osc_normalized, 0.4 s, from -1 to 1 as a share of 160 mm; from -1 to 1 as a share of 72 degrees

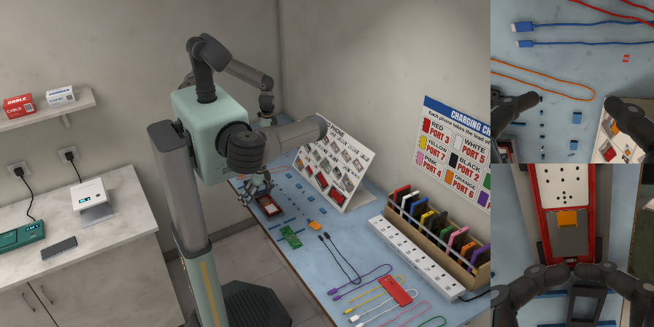R 263 104 886, -1 0 -100, -100 0 1, 2, tips 0 -11 129, 23 99 132, 0 9 130, -23 103 129. L 438 339 992, 0 1 -100, 100 -1 0, 64, tips 0 41 140, 23 -101 130, 0 -40 141, -23 -103 129. Base. Camera -286 -1141 2066, 29 75 -59, 90 -43 -10

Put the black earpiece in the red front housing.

[0.006, -0.006, -0.081, 0.000, 0.000, 0.000, 0.96, 0.000, 0.000, 0.000, 0.000, 0.000, 0.000, 0.000, 0.000, 0.000, 0.000, 0.000, 0.000, 0.000, 0.000, 0.000, 0.000, 0.000, 0.000, -0.01, 0.000, 0.000, 0.000, 0.000, 0.000, 0.000, 0.000, 0.000, 0.000, 0.000, 0.000, 0.000, 0.000, 0.000, 0.000]
